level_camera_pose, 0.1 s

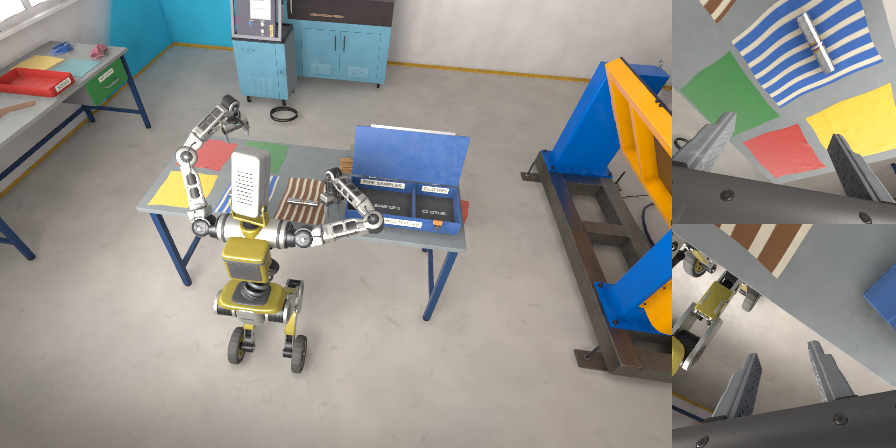R 9 1267 1243, -4 97 -23, 76 17 62, 47. L -442 1016 1500, -6 96 26, -81 10 -57, 92. Base. Camera 1386, 2 73 68, 100 -2 0
R502817561496597477576517562047 L390754625494596526419510443092 B500500500

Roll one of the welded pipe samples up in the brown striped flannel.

R501817562496598479580516558047 L392758623494597524428513431091
